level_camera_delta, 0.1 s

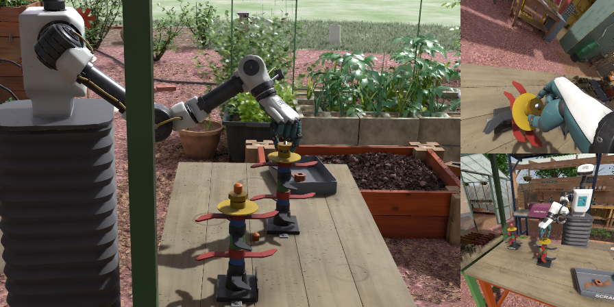R 155 550 1763, 0 100 1, 78 1 -63, 20, tips 15 22 124, 15 71 125, 7 44 66, -10 40 58, -21 40 53. Base. Camera 788, 0 31 95, 100 -1 0

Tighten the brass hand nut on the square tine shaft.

R500500500499557501485t502520495i503479494m500500498r500501499l500501499 B500500500
